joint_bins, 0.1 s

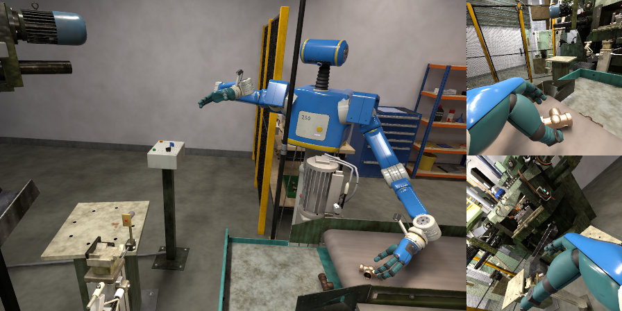R joints 27 90 -6 139 -145 82 -6, 554 -329 519, 94 29 -15, 25 -93 -28, 96, tips 15 -12 123, 21 106 124, 4 106 125. L joints 13 37 8 62 87 -53 -23, 602 420 50, 17 -61 -78, -99 -11 -14, 71, tips 15 -4 124, 21 -89 125, 4 -90 125. Torso joints 841. Base. Camera 1534 327 745, -81 -45 -37, -50 86 5

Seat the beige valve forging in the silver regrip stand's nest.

128 128 128 128 128 128 128 255 128 128 128 128 128 128 128 128 128 129 125 127 124 128 130 124 160 128 127 128 128 129 128 128 128 128 128 128 128 128
